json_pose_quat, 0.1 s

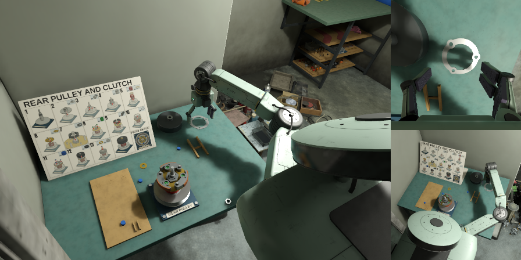R 792 -98 897, -1 1 -100, 1 -100 -1, 101. Base. Camera 51 379 1699, 60 -37 -71, -46 -88 7
{"arm": {"position": [0.792, -0.098, 0.897], "rotation": [0.004, -1.000, -0.004, 0.005], "gripper": 0.101}, "base": [0.000, 0.000, 0.000]}

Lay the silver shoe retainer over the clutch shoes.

{"arm": {"position": [0.809, -0.110, 0.889], "rotation": [0.002, -0.999, -0.034, -0.003]}}
